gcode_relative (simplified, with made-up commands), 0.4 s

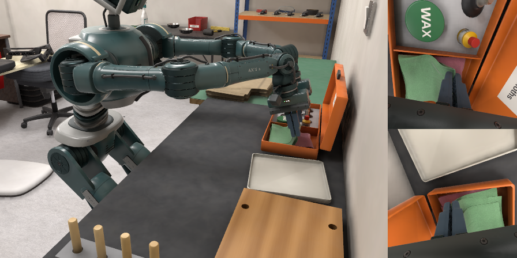R 638 -18 72, 32 -1 -95, -95 1 -32, 3. L 636 98 71, 32 -10 -94, 95 0 32, 3. Base. Camera 665 -967 494, -31 85 -42, 94 35 1

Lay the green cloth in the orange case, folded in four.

T1 G91 G1 X19.1 Y-0.3 Z-25.8 A-0.1 B-0.8 C0.0 S5.3
T2 G91 G1 X19.0 Y-0.1 Z-25.1 A-0.2 B-0.4 C0.0 S5.8
